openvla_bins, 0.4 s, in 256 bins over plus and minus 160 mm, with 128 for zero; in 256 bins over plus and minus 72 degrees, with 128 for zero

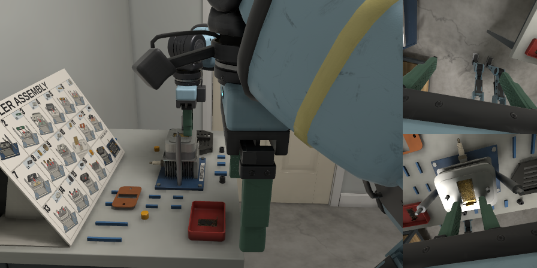R -34 -15 893, 0 92 39, 5 -39 92, 32. L 43 62 339, 0 92 39, 1 -39 92, 110. Base. Camera 471, 0 -92 -39

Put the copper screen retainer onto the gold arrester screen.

109 107 105 128 128 128 94 128 128 128 128 128 128 255 128 128 128
